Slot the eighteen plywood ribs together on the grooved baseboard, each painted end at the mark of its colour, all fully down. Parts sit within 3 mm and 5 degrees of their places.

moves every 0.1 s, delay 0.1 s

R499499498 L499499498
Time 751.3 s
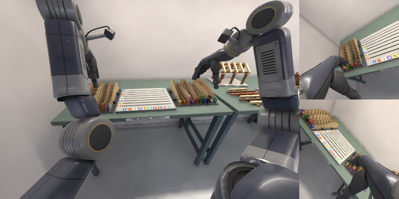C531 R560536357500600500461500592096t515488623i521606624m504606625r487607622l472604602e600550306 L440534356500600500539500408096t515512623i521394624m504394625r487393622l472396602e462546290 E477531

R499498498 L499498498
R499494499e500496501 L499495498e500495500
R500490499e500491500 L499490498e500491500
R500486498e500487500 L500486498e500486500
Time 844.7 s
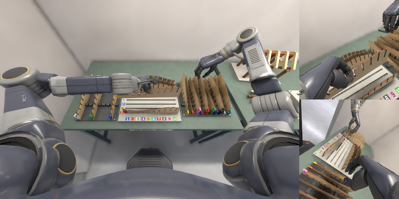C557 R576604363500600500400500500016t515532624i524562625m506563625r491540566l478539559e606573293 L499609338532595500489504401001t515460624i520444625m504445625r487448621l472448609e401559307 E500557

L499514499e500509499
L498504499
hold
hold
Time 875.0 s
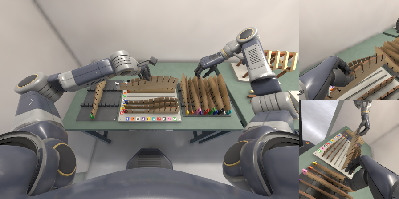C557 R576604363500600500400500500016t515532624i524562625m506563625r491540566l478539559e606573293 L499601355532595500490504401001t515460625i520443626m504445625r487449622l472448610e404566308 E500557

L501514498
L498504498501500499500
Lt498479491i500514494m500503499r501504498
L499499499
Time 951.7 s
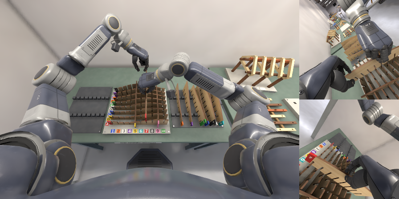C557 R494605335493598520400493501001t515539623i524554625m506555625r490543556l478542551e593579304 L489594366500600495400500500010t515471624i516436625m506456574r490459565l479460559e414563315 E500557

L509516498t500497500i500502500m500501500r500500501l500501500e505506501
L500518499t500496499i500504499r500501500e500506499
L498516499t500502500i500499500m500500501r500500501
L499510498t500501500
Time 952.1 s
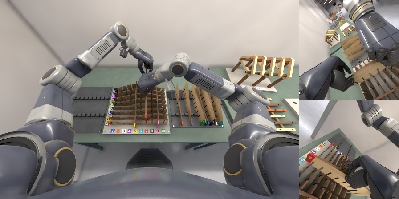C557 R494605335493598519400492501001t515539623i524554625m506555625r490543556l478542551e593579303 L493601366500600495400500500004t515467624i516440625m506457574r490460566l478461559e418565316 E500557

hold
hold
Lt500497500i500502500
L500499499t500496500i500503500
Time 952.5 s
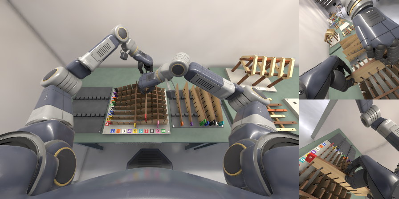C557 R493605335493598519400492501001t515539623i524554625m506555625r490543556l478542551e593579303 L493603366500600495400500500006t515469624i516438625m506456575r490460566l478461559e417567315 E500557

Li500503500
Lt500496500i500504500
Li500504500
Lt500497500
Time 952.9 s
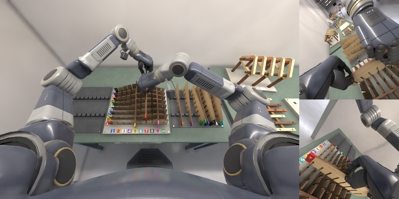C557 R494605335493598519400492501001t515539623i524554625m506555625r490543556l478542551e593579303 L493603366500600495400500500000t515464624i516443625m506456575r490460566l478461559e418567315 E500557

Rt503516494i498491496m499491495 Lt500497500i501504500
Lt499500500i500501500
Lt500493497i501508497m500500498r500500499l501499499
Lt501486495i502514494m500500497r500500497l501499497
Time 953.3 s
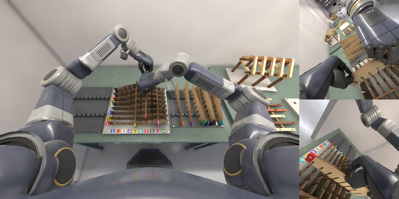C557 R494605335493598519400492501001t515539624i524554625m505555624r490543556l478542551e593579303 L493603366500600495400500500000t515463624i516444626m506456575r490460566l478461559e418567315 E500557

Lt502481492i503518492m500500497
Lt502482493m500500497r500500497
Lt502482493m500500497r500500497l500500498
Lm500500497l500500498
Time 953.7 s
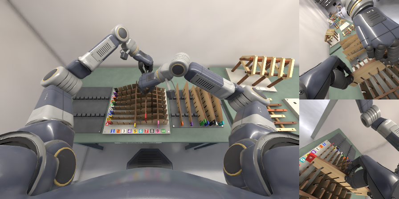C557 R493605335493598519400492501001t515539624i524554625m505555624r490543556l478542551e593579303 L493603366500600495400500500000t515461623i516446625m506456571r490460563l479460556e418567315 E500557

Lm500500497r500500497l500500498
Lm500500497r500500497l500499498
hold
Lm500500497r500499497l500499498
hold
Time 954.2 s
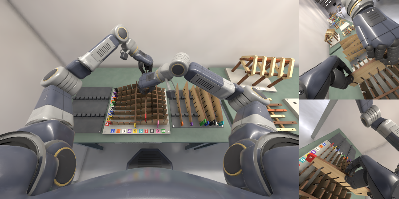C557 R493605335493598519400492501001t515539624i524554625m505555624r490543556l478542551e593579303 L493603366500600495400500500000t515461624i516446625m506456566r490459558l479459553e418567315 E500557

hold
Lm500499497r499499499l500499499
hold
R501499499
Lr500499499l500500499
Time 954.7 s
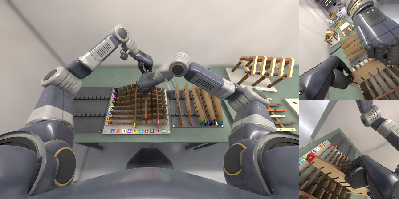C557 R494605335493598519400492501001t515539624i524554625m505555624r490543556l478542551e593579303 L493603366500600495400500500000t515461624i516446625m506455563r490458557l478458551e418567315 E500557

hold
hold
R499501498500500498500 L499501498499500498500
R498503498500501496500 L499503498499500496500
R499509499 L498510499
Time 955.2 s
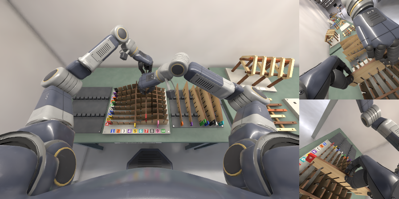C557 R494606335495598519400494501001t515539624i524554625m505555624r490543556l478542551e593579304 L493603366502600494400502500000t515461624i516446625m506455563r490457556l478458551e417567315 E500557

R500515499500500499500 L499516499
R500518499e501508496 L500519498
R500517499e501507496 L500518498
R501517499e501509495 L500520499
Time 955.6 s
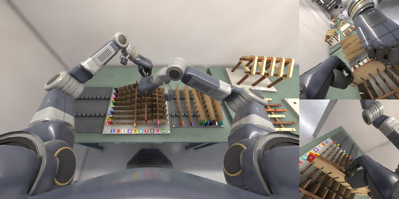C557 R493612335496598519400496501001t515539624i524554625m505555624r490543556l478542551e592580304 L493609366504600494400504500000t515461623i516446625m506455563r490457556l478458551e417571314 E500557

R500516500e500509495 L499519500
R500510499 L499513499
Rm500492497
hold
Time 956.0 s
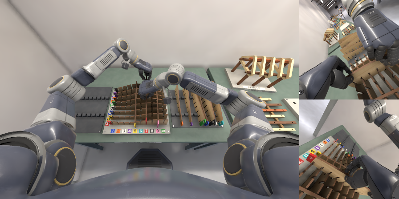C557 R494618335496598519400496501001t515538624i524554624m505555624r490543556l478542551e593584302 L493615366504600494400504500000t515461623i516446625m506455563r490457556l478458551e417575313 E500557

hold
hold
R499503500499500499500 L499506500499500499500
R498506501498500498500 L498510501498500497500
R498511501498500498500 L498514501
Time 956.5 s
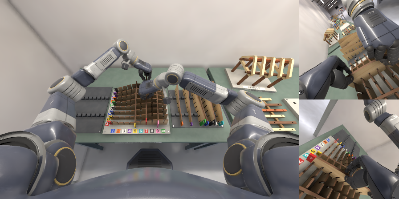C557 R493619335497598518400497501001t515538624i524554624m506555625r490543556l478542551e592584302 L493616367505600494400505500000t515461623i516446625m506455563r490457556l478458551e417575313 E500557

R499514500 L499517500
R500515499 L500517499
R501515499 L499518499
R501514499 L499516499
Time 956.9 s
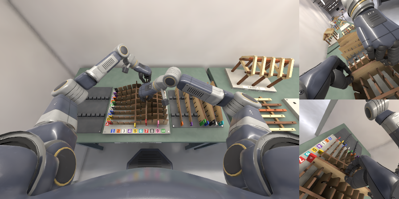C557 R493625335498599517400498501001t515538624i524554624m506554625r490543556l478542551e591586302 L493623367507599493400507500000t515461623i516446625m506455563r490457556l478458551e418579312 E500557

R500513499t502513495i498493498m500494497 L499515499
R500508499t501504499i499498499m500498499 L500510499
Rt500499500i500501500m500501500 L500505500
R500499500t500498500i500502500m500502500
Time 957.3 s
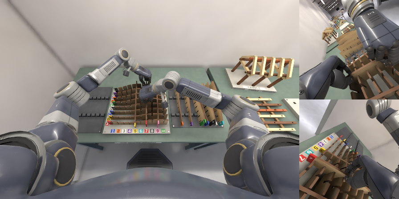C557 R493629335498599517400498501002t515538624i523555625m506555625r490543556l478542551e591589300 L493627367507599493400507500000t515461623i516446625m506455563r490457556l478458551e419582311 E500557

Rt500497500i500503500m500503500 Lt503483493
hold
hold
Rt500499500i500502500m500502500r500498504l501498502
Rt500499500i500502500m500502500r500499504l500499502
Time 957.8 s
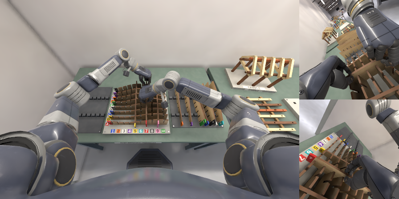C557 R493629335498599517400498501009t515535624i524558625m506558625r490543556l478542551e591589300 L493627367507600493400507500000t516461623i517446625m506455563r490457556l478458551e419582311 E500557

Rr500498507l501498505
Rt500499500m500501500l500500504
Ri500501500r500500504l500499503
Rr500500502l500500502
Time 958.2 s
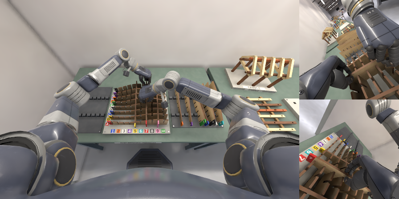C557 R493629335498599517400498501011t515534624i524560625m506560625r490541562l479540556e591589300 L493627367507600493400507500000t516461623i517446625m506455563r490457556l478458551e419582311 E500557

R500498499i500501500r500500503l501499503
R500490497r500500502l500500502e502493504
R500483494t500502500i500498500m500498500r500499502l500500502 Le500496502
R501487487501500499500t500503499i500499500r500499500
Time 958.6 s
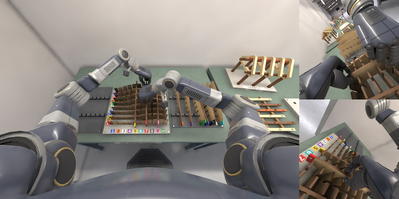C557 R493627335498599517400498501012t515533624i524561625m506560625r490541566l479539559e591587300 L493627367507600493400507500000t516461623i517446625m506455563r490457556l478458551e419582311 E500557

R501497479502500499500t500502500m500498500
R501502474503500499500t500503501i500497501m500497501
R501503475m500496500
R501507480502499499500t500503500i500496500m500495500
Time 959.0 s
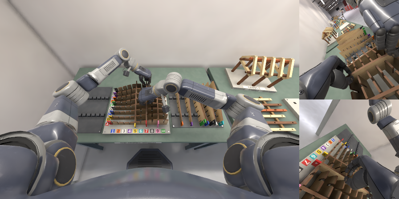C557 R494625326500598520400500501007t515536624i524559626m506557626r490540566l478539560e594588298 L493627367507600493400507500000t516461623i517446625m506455563r490457556l478458551e419580312 E500557

R500510486t500505500i500494500m500494500 L499501499
R500512492t500505500i500494500 L499504499500501500500
R500512497t500504500 L499508498
R500511499t500504499i499496499m500497499 L499511498
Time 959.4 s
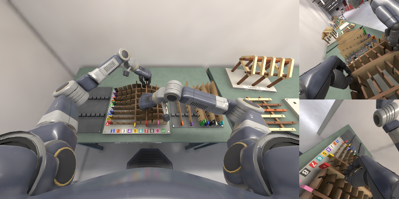C557 R494629321500598522400500500000t515541625i524553626m506551626r490540566l478539560e594591296 L493628367507599493400507501000t516461623i516446625m506455563r490457556l478458551e419581312 E500557

R500511500t501509497i499494498m500495498r500501498l501500498 L499512499
R500512500t501514494i498492497m500493496r500500497e500502498 L499512499500500501500
R500511499t500508497i499496498m500496498r500500497l501501497 L499511499
R500508499t500503499i499498499m500500499r500500497 L499508499
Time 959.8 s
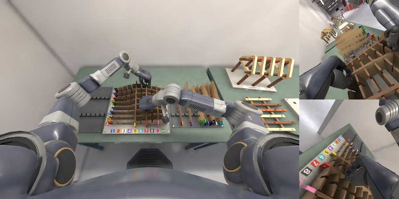C557 R494634321500598522400500500000t515543624i524550626m506549625r490540564l479539558e594592295 L493632367507600493400507501000t516461623i516445625m506455563r490457556l478458551e420583311 E500557

Rt500504499m500500501r500500497l500500498 Lt502488496i502514495
R501503500t500504499m500501501r500501498l500500498 L500504499t501496499i501505499
R501499500 L500503499t500501500i500499500
R501496500t500502499i500501500m500503501r500501501l501500500 L500501499t500502500i500498500
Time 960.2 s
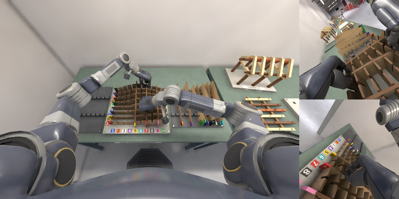C557 R494634322500598522400500500000t515542624i523550625m506549624r490540561l479540555e594592295 L493633367506600493400506501000t516461623i516444626m506455563r490457556l478458551e420583312 E500557

R501493500t500498499i500503500m500505501r500500502l500499502 L500499499t500503500i500497499
R500491498t500489500i500511500m500513501r500498503l500499504
R499491498i501510501r500499503l500499504 L499497498
Ri500508500m500508500l500500502 Lt500501500m500500502r500501502l500501501
